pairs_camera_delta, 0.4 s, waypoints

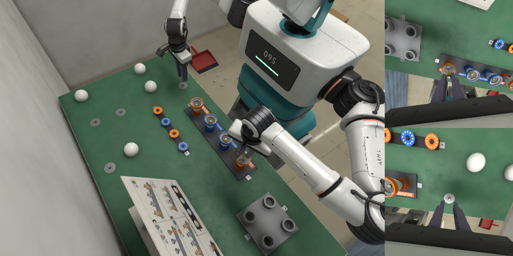R -44 -237 1075, 7 49 87, -54 -71 45, 27. L 183 83 801, 10 38 92, -83 -48 29, 15. Base. Camera 848, 1 -53 -85

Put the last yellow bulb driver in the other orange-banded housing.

R: position x=+0 y=+2 z=+3 rotation rx=+0.2 ry=-0.1 rz=+0.1 | L: position x=+0 y=+0 z=+0 grip=-15 | base forward=+0 left=+0 turn_left=+0.0
